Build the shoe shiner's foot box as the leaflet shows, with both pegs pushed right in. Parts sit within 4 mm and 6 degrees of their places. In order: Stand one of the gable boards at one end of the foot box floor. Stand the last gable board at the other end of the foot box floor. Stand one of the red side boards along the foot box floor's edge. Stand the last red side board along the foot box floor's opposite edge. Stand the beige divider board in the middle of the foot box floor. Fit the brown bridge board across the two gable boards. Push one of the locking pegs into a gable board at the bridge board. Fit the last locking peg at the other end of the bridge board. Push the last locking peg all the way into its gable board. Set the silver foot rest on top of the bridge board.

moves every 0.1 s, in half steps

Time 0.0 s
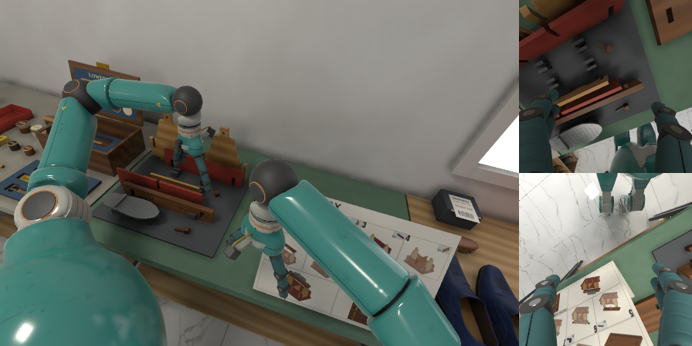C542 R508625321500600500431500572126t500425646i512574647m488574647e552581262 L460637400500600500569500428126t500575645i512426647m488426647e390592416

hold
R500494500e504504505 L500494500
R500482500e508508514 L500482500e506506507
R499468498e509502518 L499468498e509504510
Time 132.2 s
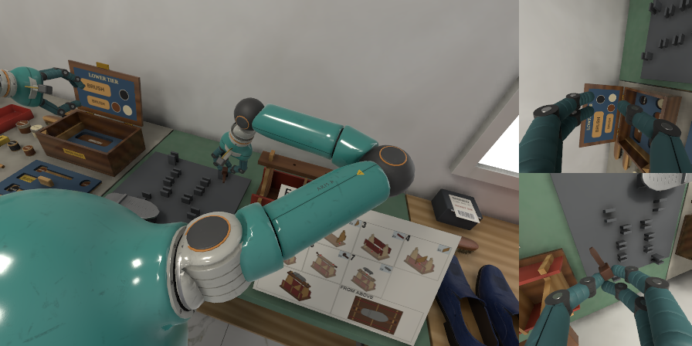C542 R487627400478593529413468537002t500490645i512516647m488501643e560572339 L380594423542547578491587452032t500525645i512476646m488476646e298563331

R520478519504462499500
R520478519504464499500
R522478521506464500500e503496492
R522478521506462500500e502496496
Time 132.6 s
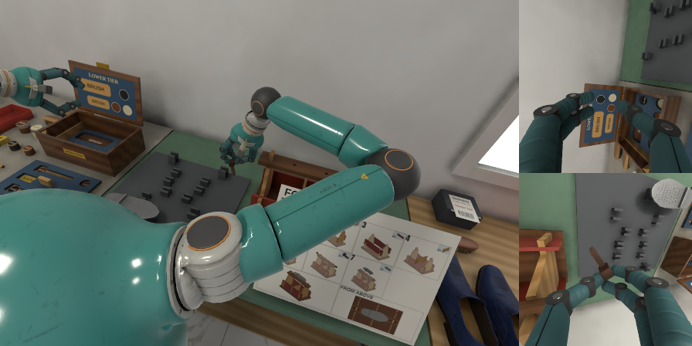C542 R492622404471592525406467510002t500490645i512516647m488501643e561571336 L380593423542547578491587452032t500525645i512476646m488476646e298563331

R522478521504462499500e500498500
R520478519504462499500e498502507
R519476521506462500500e497502508
R520478522503462500500i500487495m500498500e495502513
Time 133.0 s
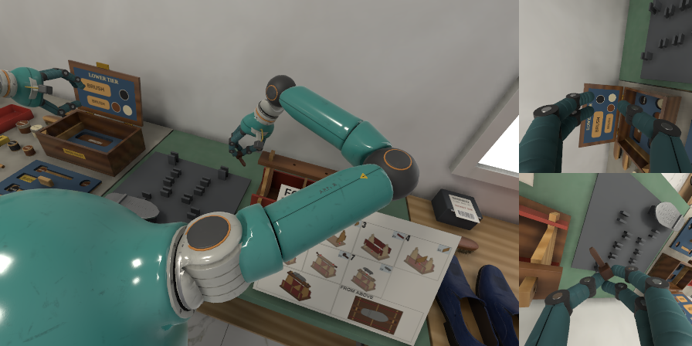C542 R496617409464591519407467482002t500490645i512516647m488501643e561572336 L380594423542547578491587452032t500525645i512476646m488476646e298563331

R520478522504464499500
R519478521504464499500
R520480522504462499500
R520480522504462502500
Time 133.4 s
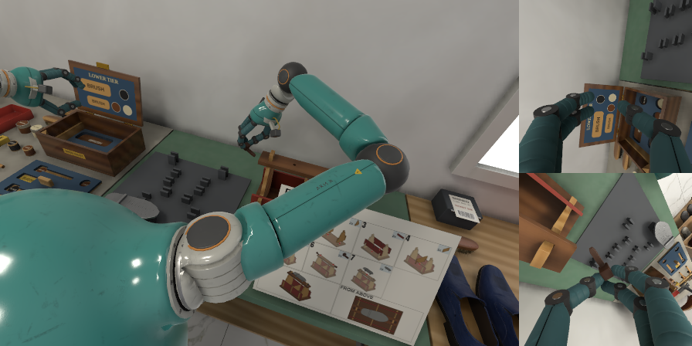C542 R500612413460591510416468456001t500490645i512516647m488500644e559572341 L380594423542547578491587452032t500525645i512476646m488476646e298563331

R520482519504464502500
R520484519504464499500
R517492519504466499500
R516500518504470499500
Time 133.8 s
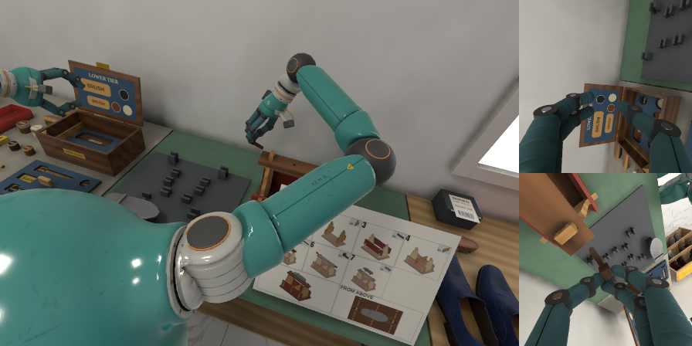C542 R504610417458591502431469435001t500490645i512516647m488500644e556574347 L380594423542547578491587452032t500525645i512476646m488476646e298563331

R512514513503478500500
R508526509501486499500
R506530503501492499500
R501524501
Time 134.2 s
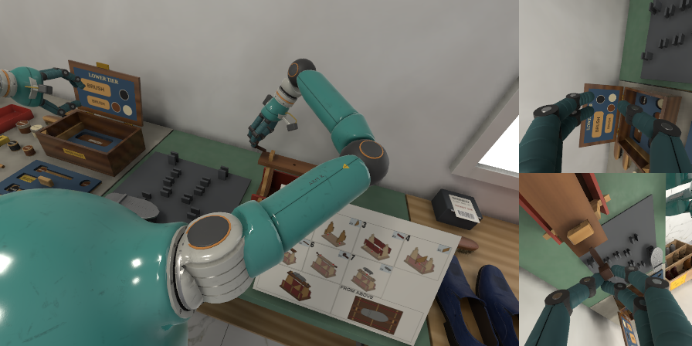C542 R506615419458591499437470428001t500490645i512516647m488500644e555576349 L380594423542547578491587452032t500525645i512476646m488476646e298563331

R500514500
hold
hold
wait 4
R504508499499502493500
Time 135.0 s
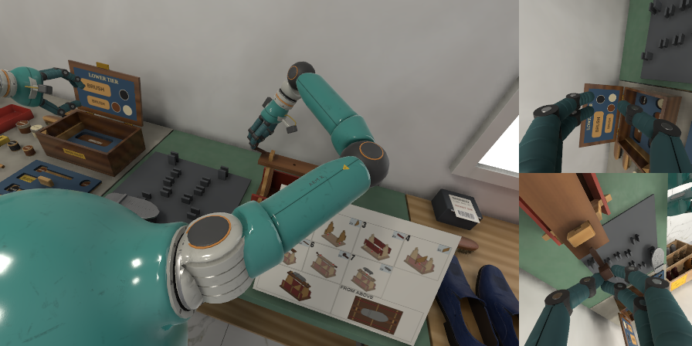C542 R506616419458591500437471428001t500490645i512516647m488500644e555577349 L380594423542547578491587452032t500525645i512476646m488476646e298563331

R509516498498504489500e499494501
R509516498498502491500e500494497
R506512497
R506506497
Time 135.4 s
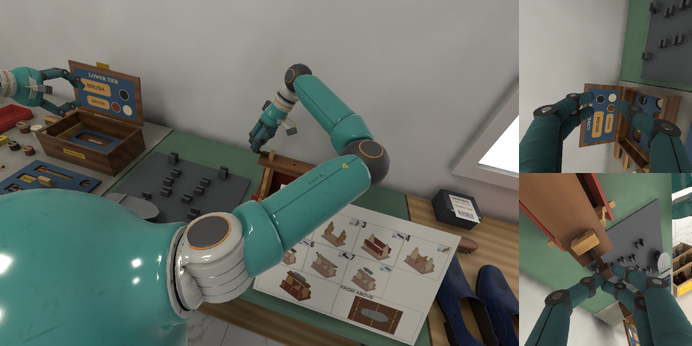C542 R507619418463593499435473429001t500490645i512516647m488500644e555576349 L380593423542547578491587452032t500525645i512476646m488476646e298563331

R509506498
R509502498499500496500
R507502499498500491500
R504504499496500490500
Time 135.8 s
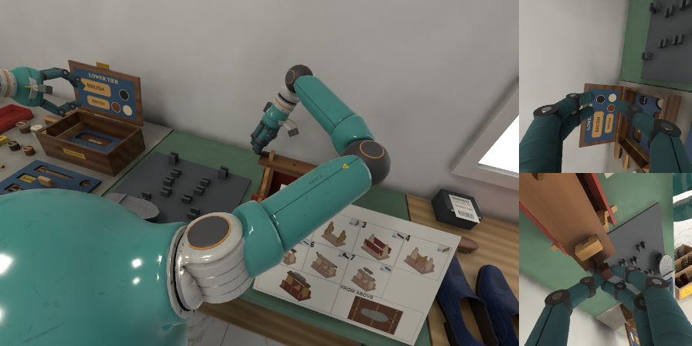C542 R509620418466594498434475429001t500490645i512516647m488500644e555576349 L380594423542547578491587452032t500525645i512476646m488476646e298563331

R504504499496500487500
R504502499496500487500
R504502499496500490500
hold
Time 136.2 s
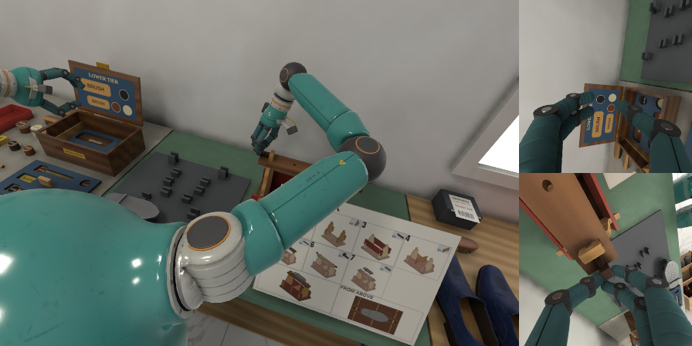C542 R510621417474597495432479430001t500490645i512516647m488500644e554576351 L380594423542547578491587452032t500525645i512476646m488476646e298563331

R500502500500500497500
hold
hold
hold
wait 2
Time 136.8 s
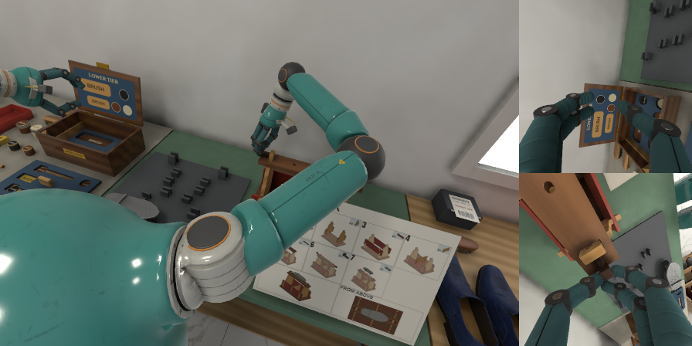C542 R510621417476597496432480430001t500490645i512516647m488500644e554575351 L380594423542547578491587452032t500525645i512476646m488476646e298563331

Rt500504499i500493498
Rt500501500i500499500m500499500
Rt500499500i500502500m500502500
Rt500497499i500503499m500503500
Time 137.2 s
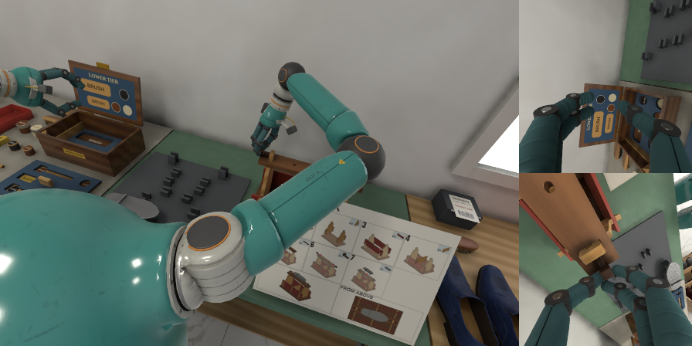C542 R510621417476597496432479430004t500488646i512517647m488501644e554575351 L380594423542547578491587452032t500525645i512476646m488476646e298563331

Rt500496499i500504499m500505500
Rt500492500i500507500m500514501
Ri500505500m500515502
Ri500501500m500513502
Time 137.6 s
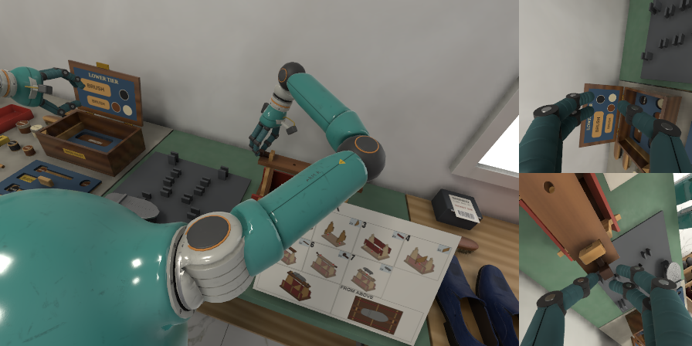C542 R510621417476597496432479430021t500481645i512523646m488514645e554575351 L380594423542547578491587452032t500525645i512476646m488476646e298563331

Rt500498500i500497500
Rm500504501
R490500501t500499500
R472500501
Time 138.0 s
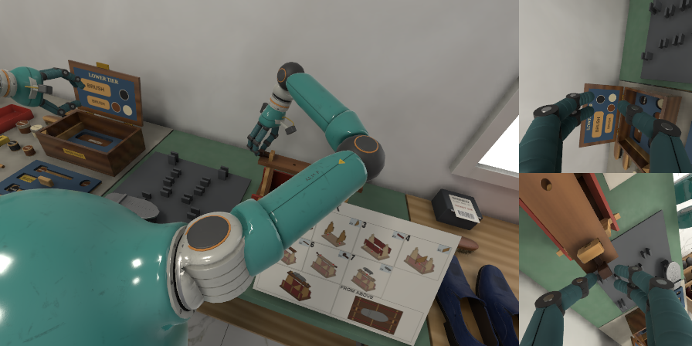C542 R509621417475597496432479430023t500479645i512520646m488519646e553576351 L380594423542547578491587452032t500525645i512476646m488476646e298563331

R465498497
R474498489
R484498482
R492498480
